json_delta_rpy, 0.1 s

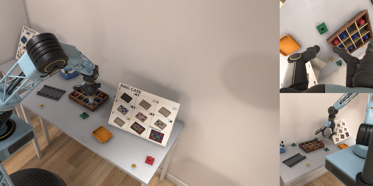R 583 -131 951, 11 12 -99, 64 75 16, 42, tips 0 -33 176, 30 125 157, 0 32 178, -30 125 157. Camera -209 -905 1987, 67 35 -65, 54 -83 11

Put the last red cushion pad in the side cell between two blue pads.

{"arm": {"position": {"x": -5.4, "y": -25.1, "z": 0.7}, "rotation": {"roll": -0.2, "pitch": 0.2, "yaw": 0.4}, "grip": 0.28}}
